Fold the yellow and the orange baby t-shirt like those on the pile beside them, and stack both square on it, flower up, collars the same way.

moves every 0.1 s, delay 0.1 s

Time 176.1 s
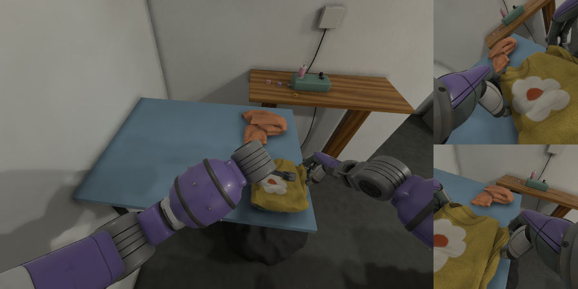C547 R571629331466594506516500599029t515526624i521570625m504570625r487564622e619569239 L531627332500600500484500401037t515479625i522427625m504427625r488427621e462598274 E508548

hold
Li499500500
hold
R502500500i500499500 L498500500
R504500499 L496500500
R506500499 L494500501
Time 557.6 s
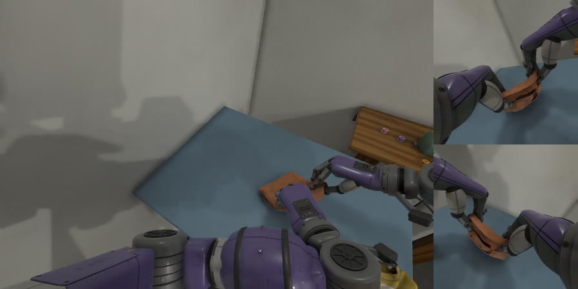C547 R571615315462592509435466568002t516534625i522552626m504551627r487547622e626555229 L552616303510592538524535409002t515467625i517449625m505450626r488453622e480598268 E508548

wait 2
R499499503 L498498502
R497497505 L497496504e496496509
R496496507501501501500 L495495506e495494513
R495495508 L495495507500501500500e494494513
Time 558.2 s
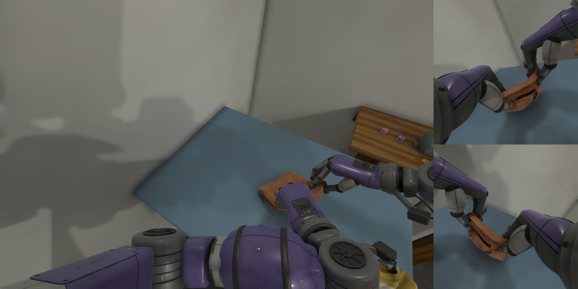C547 R570615316462592510435466568002t516534625i522552626m504551627r487547622e626556231 L551615304510592538524535409002t515467625i517449625m505450626r488453622e479596271 E508548

R495494508 L495494507e494496510
R495493509500501500500 L495493508500501500500e494496508
R495493509 L495492508500501500500e494495509
R496491509500502500500 L495491508501501500500e494493512
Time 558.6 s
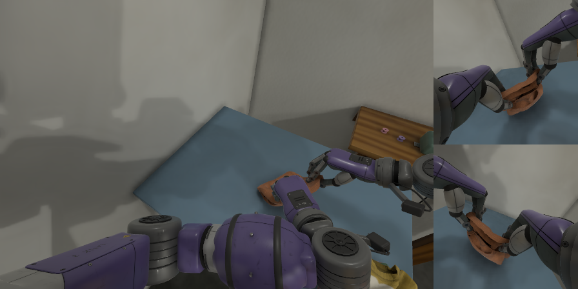C547 R568612320461592511436465569002t516534625i522552626m504551627r487547622e625556233 L549613308510592537523535409002t515467625i517449625m505450626r488453622e477595275 E508548

R497491508 L495491509501501500500e494492514
R498490506501502500500 L495490509500502500500e494492514
R499489505501502501500 L496488508500502500500e495491514
R501488504501503501500 L497487508501502500500e495490514
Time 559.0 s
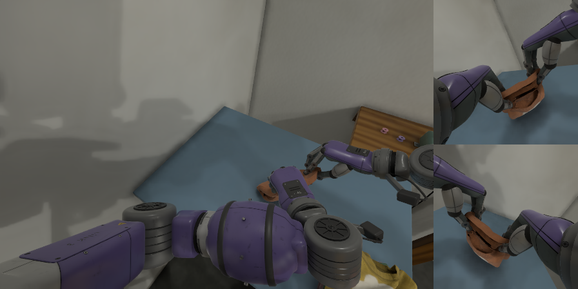C547 R567608323462592512438465570002t516534625i522552626m504551627r487547622e626555234 L547609311511592538520535409002t515467625i517449625m505450626r488453622e474591280 E508548

R502486503500506500500 L498487508501504500500
R503485502500507500500 L498486508500506500500
R503483502500508500500 L499484508500508500500e491489515
R503482502500508500500 L499483509500508500500e490487517
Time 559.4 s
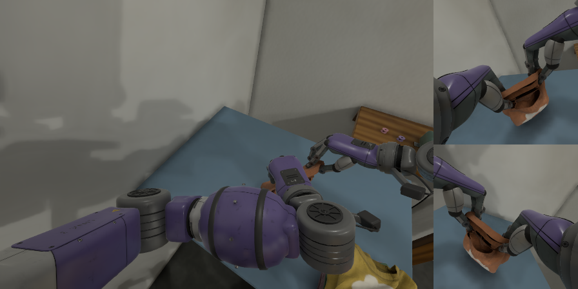C547 R568602324462591515444464575002t515534625i522552626m504551627r487547622e627551233 L546603314514592538514536408002t515467625i517449625m505450626r488453622e471587286 E508548

R502482502500508500500 L500483509500508500500e491488513
R502482502500508500500 L500483508500508500500e492490510
R501485500500508500500 L501484506500508500500
R501486499500508500500 L501485506500508500500
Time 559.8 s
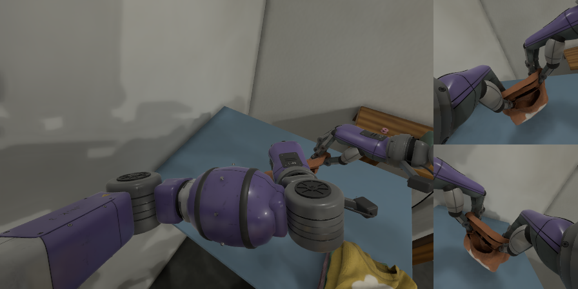C547 R569595325464591520453464581002t515534625i522552626m504551627r487547622e629546230 L547596318518592536504536407002t515467625i517449625m505450626r488453622e467583291 E508548

R501487498500508500500 L501486505500508500500
R501488498500508500500 L502487505500509500500
R501488498500508500500 L502488504500509500500
R501488497500508500500 L501488504500508500500
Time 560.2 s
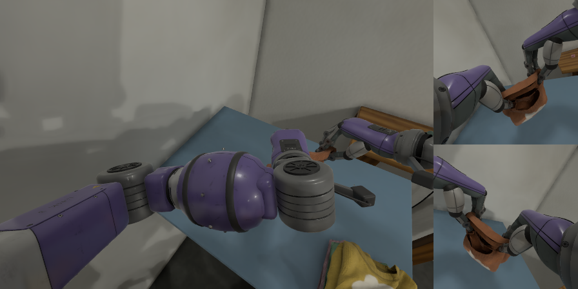C547 R569590324467591524463464586002t515534625i522552626m504551627r487547622e629543228 L548590320522592533492536407002t515467625i517449625m505451626r488453622e464580293 E508548

R501489497500508500500 L501489503500508500500
R502490497500508500500 L501489503500508500500
R502491497500507500500 L501490503500507500500
R502491496500507500500 L501490503500507500500
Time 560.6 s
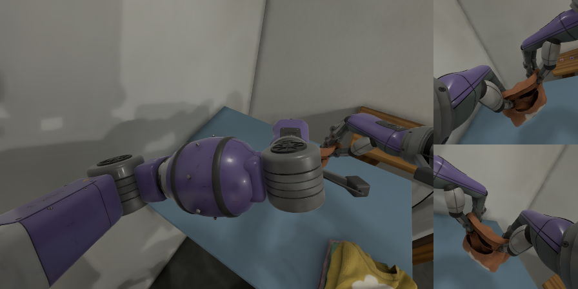C547 R570585323470591528473464589002t514534625i522552626m504551627r487547622e630541225 L548586321526592531481536409002t516467625i517449625m505451626r488453622e461578296 E508548

R502492496500507500500 L501491503500507500500
R502493496500506500500 L501492502500507500500e492492506
R501493497500505500500 L501493502500506499500
R502494497500505500500 L501494502500505500500
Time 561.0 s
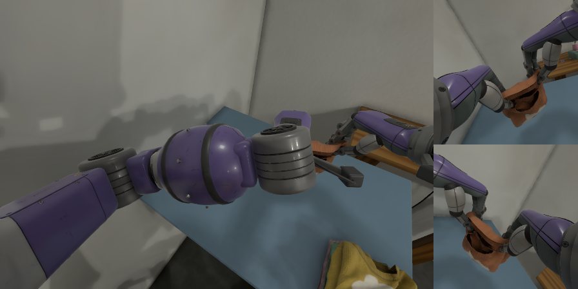C547 R571582322473591530481464591002t514534625i522551626m504551627r487547622e630539223 L549582322528592528472536411002t516467625i517449625m505451626r488453622e458575298 E508548

R502495497500505500500 L501495502500505500500
R502496496500505500500 L501496501500505500500
R501497497500504500500 L500496501500504500500
R500497497500503500500 L500496501500503500500
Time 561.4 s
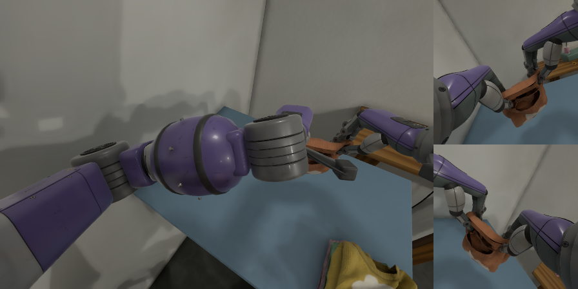C547 R572580321475591532487464592002t514534625i522551626m504551627r487547622e630538221 L549580322530592526466536413002t516467625i517449625m505451626r488453622e456574298 E508548

R500498498500502500500 L500498501500502500500
hold
L500500500
hold
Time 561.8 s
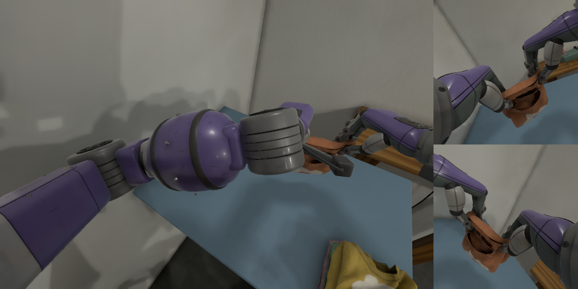C547 R572579320476591533490464593002t514534625i522551626m504552627r487547622e630537221 L549579323531592525464536414002t516467625i517449625m505451626r488453622e456573299 E508548

hold
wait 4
B499500499
B493502491
R500500500 B482506476
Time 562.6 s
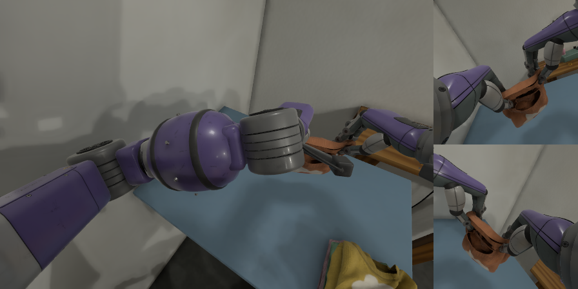C547 R572579320476591532490464593002t514534625i522551626m504552627r487547622e630537220 L549580323531592525464535414002t516467625i517449625m505451626r488453622e455573298 E508548

B470510459
B460513446
B451516435
B447519429
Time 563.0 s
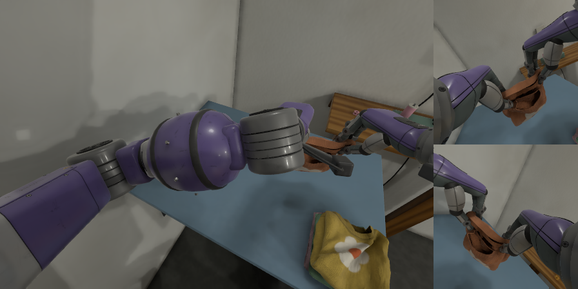C547 R572579320476591533490464593002t513534625i522551626m504552627r487547622e630537221 L549579323531592525464535414002t516467625i517449625m505451626r488453622e455573298 E508548

B446520427
B447519429
B450518432
B457515441
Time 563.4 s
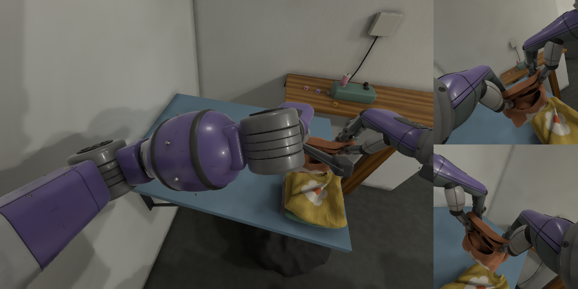C547 R572579320476591533490464593002t513534625i522551626m504552627r487547622e630537221 L549579323531592525464536414002t517467625i517449625m505451626r488453622e456573299 E508548

B467511454
B478507469
B489503485
hold
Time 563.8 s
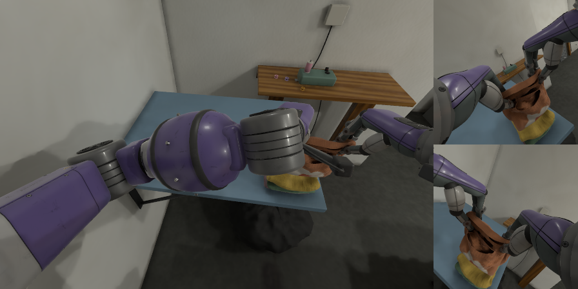C547 R572579320476591533490464593002t512534625i522551626m504552627r487547622e631538221 L549579323531592525464536414002t517467625i517449625m505451626r488453622e456573299 E508548

hold
hold
hold
hold
